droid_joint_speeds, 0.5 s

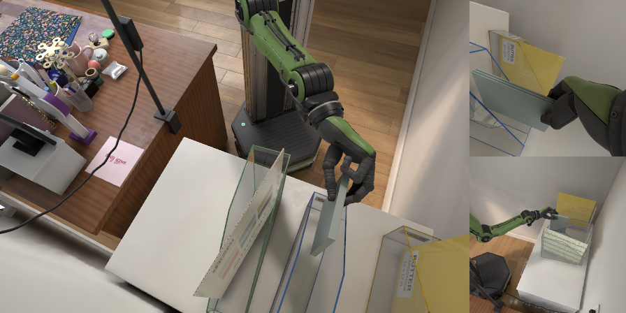R joints 14 5 87 -23 -74, 675 -242 298, 74 -62 -27, 65 76 2, 7, tips 15 36 124, 24 57 125, 7 58 125, -10 42 56. Torso joints 915. Camera 777 -441 794, -45 9 -89, 35 93 -8

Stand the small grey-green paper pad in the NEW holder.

[0.02, -0.05, -0.68, 0.66, -0.04, 1.00, 0.000, 0.000, 0.000, 0.000, 0.000, 0.000, 0.000, 0.000, 0.000, 0.000, 0.000, 0.000, 0.000]
